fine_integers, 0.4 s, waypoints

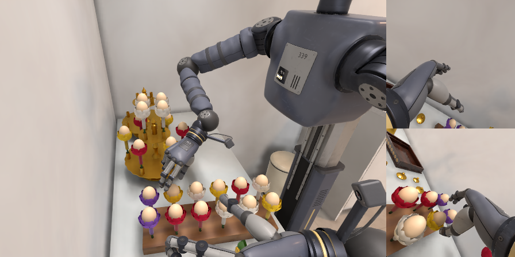R 470 27 192, 40 12 -91, 67 64 38, 77, tips 15 0 124, 24 93 126, 6 93 126, -10 40 66, -22 39 60. L 479 323 407, 54 -83 -16, -84 -53 -10, 96, tips 15 12 123, 21 -106 124, 4 -106 125, -13 -107 122, -28 -104 102. Base. Camera 554 507 691, -24 -81 -53, -96 26 3
46993,2702,19219,11418,25454,4027,7746,1530,36,12411,2393,9291,12584,629,9274,12567,-979,4019,6581,-2160,3914,5965,47877,32271,40695,17416,-10614,15744,9600,1505,1199,12309,2111,-10564,12424,396,-10618,12530,-1255,-10690,12154,-2813,-10441,10220,0,0,0

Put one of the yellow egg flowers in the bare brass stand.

46993,2702,16719,11420,25452,4026,6721,1530,636,12411,2393,8991,12484,629,8774,12467,-989,4015,6519,-2142,3916,5973,47882,32225,40713,17414,-10616,15748,9600,1502,1195,12310,2112,-10563,12425,395,-10616,12531,-1257,-10692,12153,-2814,-10440,10221,36,-4,-1
